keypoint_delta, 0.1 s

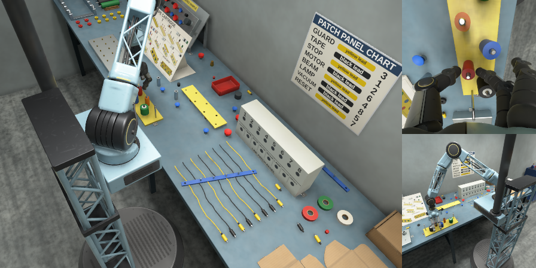R -280 1158 1325, 0 100 0, -91 -1 -42, 32, tips 0 -30 176, 30 100 174, 0 26 178, -30 103 173. Base. Camera 1228, 5 76 65, 100 -6 0

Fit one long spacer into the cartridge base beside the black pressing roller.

R500500500512500506488500494t500494500i500518488m500508499r500511492 B500500500
